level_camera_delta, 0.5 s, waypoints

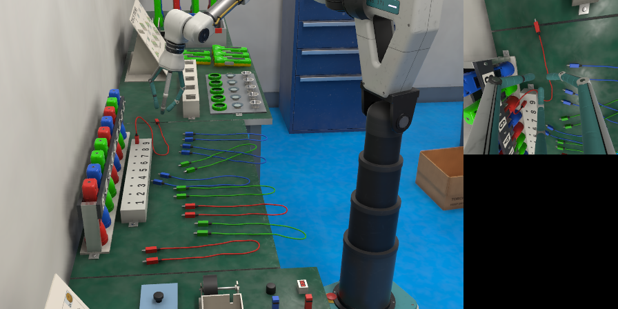R -228 752 1811, -23 97 1, 86 21 -47, 30, tips 0 -22 200, 18 11 200, -18 11 200. Base. Camera 863, 0 45 89, 100 0 0

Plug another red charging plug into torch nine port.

R489507551486602478501i500500500m500500500 B500500500
